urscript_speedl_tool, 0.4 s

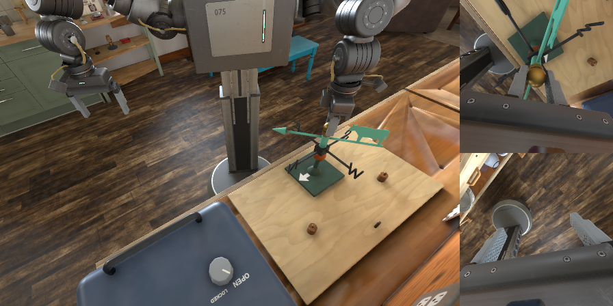R -399 376 537, 0 100 0, -100 0 -5, 110. L 260 445 488, 0 100 0, -24 0 -97, 31. Camera 679, -5 74 67, 100 7 0

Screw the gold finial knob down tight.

speedl(in_tool([0.000, 0.000, 0.000, 0.00, 0.00, 0.00]), a=5) # right
rq_move(0) # right
speedl(in_tool([-0.001, 0.004, 0.000, 0.00, 0.01, 2.10]), a=5) # left
rq_move(198) # left
